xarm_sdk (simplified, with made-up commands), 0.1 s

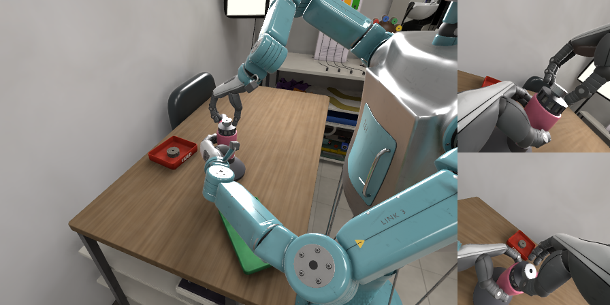R 514 -90 196, 0 -1 -100, 93 -38 1, 41, tips 15 19 125, 24 75 126, 6 75 125. L 513 -92 117, -42 -88 -22, -90 43 0, 52, tips 15 -12 124, 21 -79 126, 4 -79 126. Base. Camera 425 541 541, 10 -80 -59, -99 -13 0
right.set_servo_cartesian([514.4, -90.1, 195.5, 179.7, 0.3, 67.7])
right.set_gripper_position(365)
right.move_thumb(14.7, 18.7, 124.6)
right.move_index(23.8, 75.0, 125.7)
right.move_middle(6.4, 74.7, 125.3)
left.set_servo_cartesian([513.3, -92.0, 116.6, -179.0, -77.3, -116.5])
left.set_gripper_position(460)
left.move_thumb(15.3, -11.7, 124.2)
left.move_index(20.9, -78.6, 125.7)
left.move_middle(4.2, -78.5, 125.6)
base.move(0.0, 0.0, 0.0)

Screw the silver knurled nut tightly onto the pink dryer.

right.set_servo_cartesian([514.5, -90.1, 194.5, 179.7, 0.3, 97.2])
right.set_gripper_position(372)
right.move_thumb(14.8, 18.3, 124.6)
right.move_index(23.8, 75.5, 125.7)
right.move_middle(6.5, 74.9, 125.3)
left.set_servo_cartesian([514.8, -92.2, 116.7, -179.4, -77.3, -115.9])
left.set_gripper_position(331)
left.move_thumb(18.8, -48.9, 115.2)
left.move_index(20.3, -53.8, 120.2)
left.move_middle(4.1, -64.6, 122.0)
